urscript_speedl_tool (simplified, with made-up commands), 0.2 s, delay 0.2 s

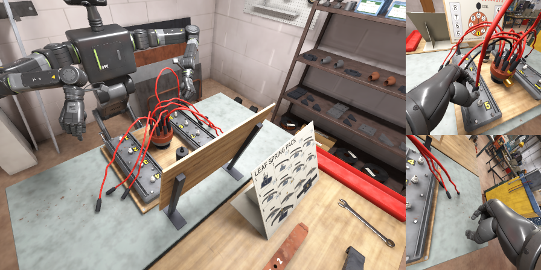R -462 552 568, -17 98 -3, 20 0 -98, 17, tips 15 24 125, 15 70 126, 6 43 74, -10 40 66, -22 39 60. L -100 599 906, -47 77 -43, -64 3 77, 2, tips 16 -35 123, 17 -60 124, 6 -45 63, -10 -43 55, -22 -42 51. Base. Camera 764, 3 68 73, 100 -5 0

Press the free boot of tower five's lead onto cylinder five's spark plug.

right: speedl(in_tool([0.000, 0.000, 0.000, 0.00, 0.00, 0.00]), a=5)
right: rq_move(208)
right: set_thumb([0.000, 0.000, 0.000])
right: set_index([0.000, 0.000, 0.000])
right: set_middle([0.000, 0.000, 0.000])
right: set_ring([0.000, 0.000, 0.000])
right: set_little([0.000, 0.000, 0.000])
left: speedl(in_tool([-0.004, 0.006, 0.021, 0.00, 0.00, 0.00]), a=5)
left: rq_move(255)
left: set_thumb([0.000, 0.000, 0.000])
left: set_index([0.000, 0.000, 0.000])
left: set_middle([0.000, 0.000, 0.000])
left: set_ring([0.000, 0.000, 0.000])
left: set_little([0.000, 0.000, 0.000])
set_base([0.000, 0.000, 0.00])
